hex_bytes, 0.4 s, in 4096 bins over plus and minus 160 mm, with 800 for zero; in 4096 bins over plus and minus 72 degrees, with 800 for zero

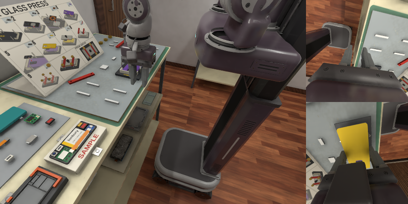R -65 320 689, -1 100 1, 95 1 -30, 71. L -30 304 431, 1 100 0, -95 1 30, 30. Base. Camera 1253, 4 68 73, 100 -6 0

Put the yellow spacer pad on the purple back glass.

7967EF8948008008005A2800800800800800800AEE800800800
